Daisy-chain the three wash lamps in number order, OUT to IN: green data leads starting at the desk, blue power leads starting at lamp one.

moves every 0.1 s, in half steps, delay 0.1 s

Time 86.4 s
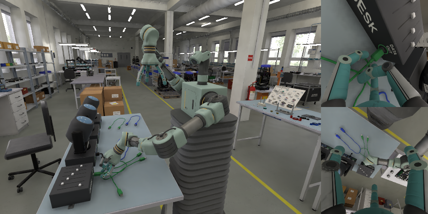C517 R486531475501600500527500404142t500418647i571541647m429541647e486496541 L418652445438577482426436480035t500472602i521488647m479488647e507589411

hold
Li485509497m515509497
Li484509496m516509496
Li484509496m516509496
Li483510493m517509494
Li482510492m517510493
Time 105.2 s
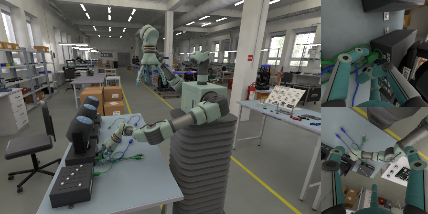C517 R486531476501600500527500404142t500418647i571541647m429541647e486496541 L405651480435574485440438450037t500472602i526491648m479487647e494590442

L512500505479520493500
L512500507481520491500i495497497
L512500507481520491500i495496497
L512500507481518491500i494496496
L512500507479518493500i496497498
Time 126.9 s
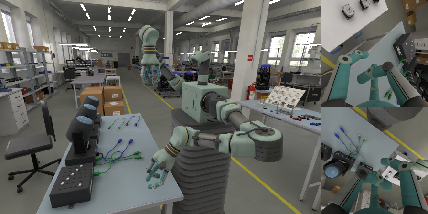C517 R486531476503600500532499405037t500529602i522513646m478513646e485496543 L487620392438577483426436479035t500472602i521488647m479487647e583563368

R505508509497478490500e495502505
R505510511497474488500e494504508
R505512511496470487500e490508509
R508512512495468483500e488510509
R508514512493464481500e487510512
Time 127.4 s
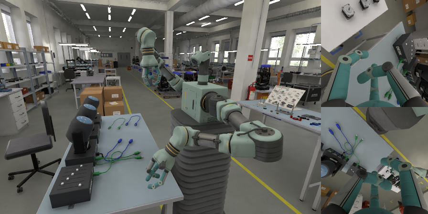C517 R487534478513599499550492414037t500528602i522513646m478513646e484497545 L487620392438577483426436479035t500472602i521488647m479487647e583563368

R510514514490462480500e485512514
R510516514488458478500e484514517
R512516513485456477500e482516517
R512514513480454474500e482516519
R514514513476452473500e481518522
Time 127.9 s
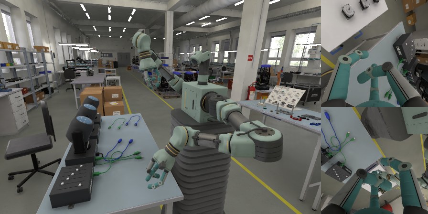C517 R489537479527596496569477431037t500529602i522513646m478513646e480499549 L487620392438577483426436479035t500472602i521488647m479487647e583563368

R514514513474450472500e480520524
R516512514469450471500e480520524
R516510512465450470500e478522525
R516508512460452469500e479522529
R515506510456454469500e479524529
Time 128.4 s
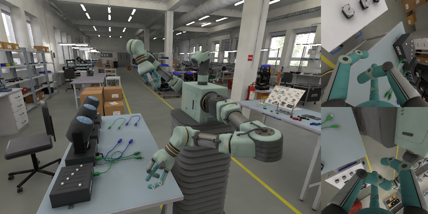C517 R492539481549587489580451466037t500529602i522513646m478513646e477503555 L487620392438577483426436479035t500472602i521488647m479487647e583563368

R515502508450456468500e477526531
R514498506443458468500e477528531
R510494506437460468500e478530535
R507492504433466469500e478532535
R501488502427472470500e477534537
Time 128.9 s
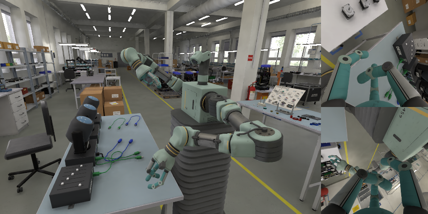C517 R495539481571567477570430512037t500529602i522513646m478513646e473508563 L487620392438577483426436479035t500472602i521488647m479487647e583563368

R496484499424478473500e480534539
R487480497421486476500e480534541
R479480498417494477500e480536541
R470478496416502480500e481540543
R459478495415510484500e483540544
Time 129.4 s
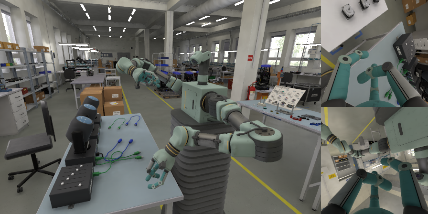C517 R492534480583534456555438556037t500528602i522513646m478513646e469514572 L487620392438577483426436479035t500472602i521488647m479487647e583563368

R446480494416520488500e486542545
R432484496417530494500e488542547
R421490499422540496500e489544549
R407498501426550502500e491544550
R395510502435560505500e491546550
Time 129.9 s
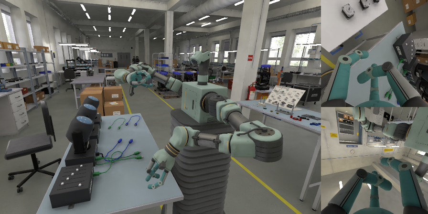C517 R478531477572498430567472569037t500529602i522513646m478513646e467522582 L487620392438577483426436479035t500472602i521488647m479487647e584563368

R383536497448570508500e491546542
R384570478474574509500e490540525
R406610451506566507500e488528495
R441636423537550498500e485514461
R478652404558536490500e483504432
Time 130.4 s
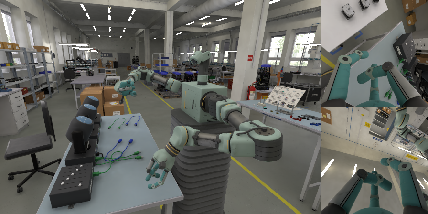C517 R455549468533493406593483533037t500529602i522513646m478513646e465529586 L487620393438577482426436479035t500472602i521488647m479487647e584563368

R505656399569528485500e485496415
R516658406572528484500e488492404
R519656418570530485500e493490398
R517652433567532488500e498490395
R515646448564536493500e502492394
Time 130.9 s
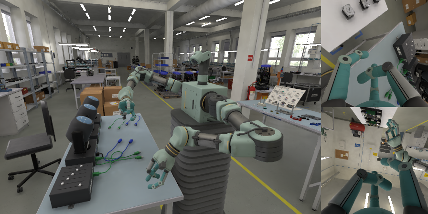C517 R457582450516536408593464502037t500528602i522513646m478513646e462528568 L487620392438577483426436479035t500472602i521488647m479487647e584563368

R512638459559540496500
R509628471556542501500
R505618480550544507500e515496394
R501606489544544511500e519496395
R496590495537546515500
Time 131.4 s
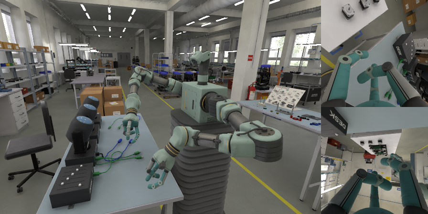C517 R458607445493565424589470467037t500529602i522513646m478513646e464528548 L487620392438577483426436479035t500472602i521488647m479487647e583563368

R489572497531550516500
R476552496524556518500
R464532496515562519500
R451512495509568516500
R443498497502572514500e526514429
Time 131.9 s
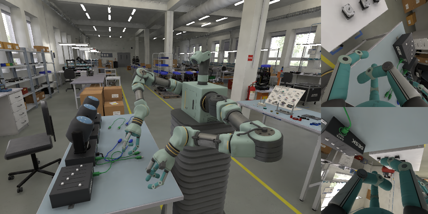C517 R451618444460573445571487431037t500529602i522513646m478513646e468530531 L487620392438577483426436479035t500472602i521488647m479487647e583563368

R441488504499576513500e522520438
R445484511497578511500e517530448
R450482520496578509500e515534450
R453484532497578505500e511538458
R454490544500580500500e507544465
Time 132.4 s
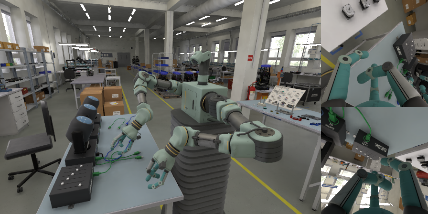C517 R439616447433569473527489404037t500529602i522513646m478513646e472535521 L487620392438577483426436479035t500472602i521488647m479487647e583563368

R455500556504582493500e502554470
R456514568508582485500e497562482
R464526578511578478500e492570488
R475536584513572472500e492570492
R488540584513568465500e491572498
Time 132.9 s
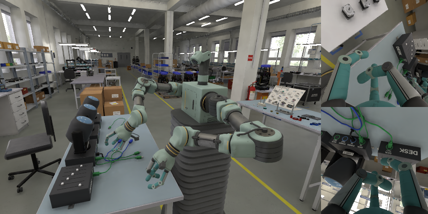C517 R431620463440578518467496406037t500528602i522513646m478513646e471546518 L487620392438577483426436479035t500472602i521488647m479487647e583563368

R500542583513562463500e493568496
R512542580514558461500e496566495
R518542574514552459500e499564496
R525540568513546457500e502560499
R530538562511542456500e503560495
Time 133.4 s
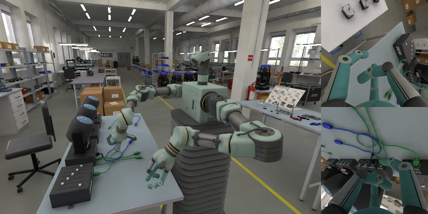C517 R433628477471587541438516423037t500529602i522513646m478513646e469557518 L487620392438577483426436479035t500472602i521488647m479487647e583563368

R533536559509538456500e502558499
R534534555507534459500e503556495
R535532551505530459500e504554499
R533528545504526462500e507550494
R532524541502524462500e508546492
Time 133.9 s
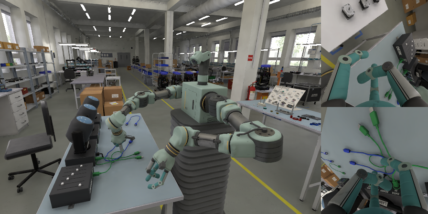C517 R441636487508588548430539440037t500529602i522513646m478513646e469567520 L487620392438577483426436479035t500472602i521488647m479487647e583563368

R531524537503522464500e513544494
R530522535499518467500e508542492 Le495500497
R527520532500516471500e512538491
R525516530499514473500e511534495
R524516527497514476500
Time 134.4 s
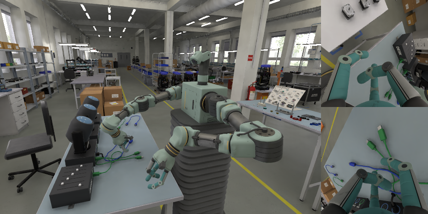C517 R446640493534583545434555449037t500528602i522513646m478513646e470575520 L487620392438577483426436479035t500472602i521488647m479487647e583563368

R523516525496512478500
R518512522497510482500
R516510520498508484500
R515506517499506488500
R514504515497506490500
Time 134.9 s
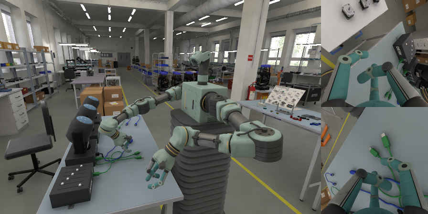C517 R450644496547578541438563453037t500529602i522513646m478513646e471579521 L487620392438577483426436479035t500472602i521488647m479487647e583563368

R513502511498504492500
R509502512
hold
hold
hold
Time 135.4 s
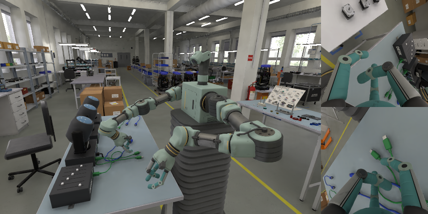C517 R451644497551577539439564453037t500529602i522513646m478513646e470580521 L487620392438577483426436479035t500472602i521488647m479487647e583563368

hold
hold
hold
hold
R513504511498502501500
R522514519499506502500
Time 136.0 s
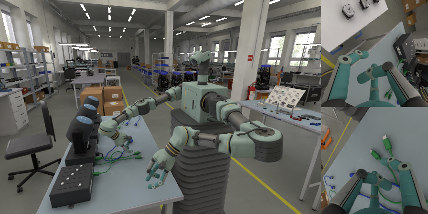C517 R451645497551577539439564453037t500529602i522513646m478513646e470580522 L487620392438577483426436479035t500472602i521488647m479487647e583563368

R535528530497508503500
R543540536495510505500
R544546533495510504500
R539544529
R529534521
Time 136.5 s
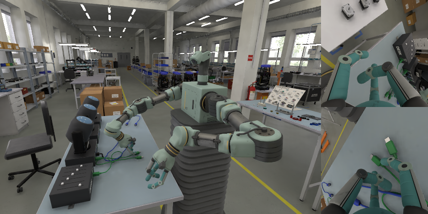C517 R458653503551579535435562456037t500528602i522513646m478513646e464584539 L487620393438577483426436479035t500472602i521488647m479487647e583563368

R518524514
R510512508
hold
Ri500501501 L501496504
R503498503
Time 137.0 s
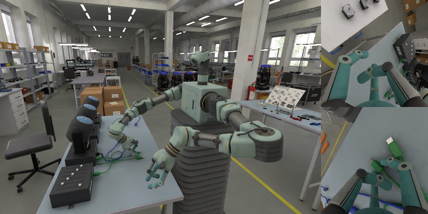C517 R460656504551579534435562456036t500529602i521512646m478513646e464587542 L487620392438577483426436479035t500472602i521488647m479487647e584563368

hold
hold
hold
Ri488493500m512493501
Ri486491498m513492499
Ri485491497m514492498
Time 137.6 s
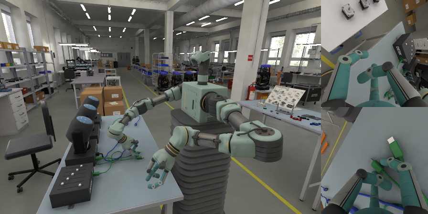C517 R460656504551579534435562456030t500529602i517510648m482510647e464587542 L487620392438577483426436479035t500472602i521488647m479487647e583563368

Ri485491494m517491494
Ri481492492m520493493
Ri481494493
Ri481496493m518498493
Ri481498492
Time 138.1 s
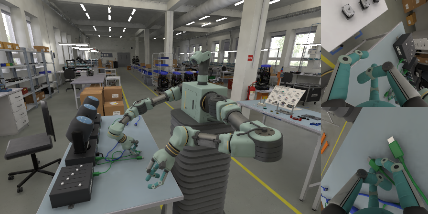C517 R460656504551579534435562456022t500529602i514502648m485503649e464587542 L487620392438577483426436479035t500472602i521488647m479487647e583563368

hold
hold
hold
hold
R503478503
R501456504500496500500
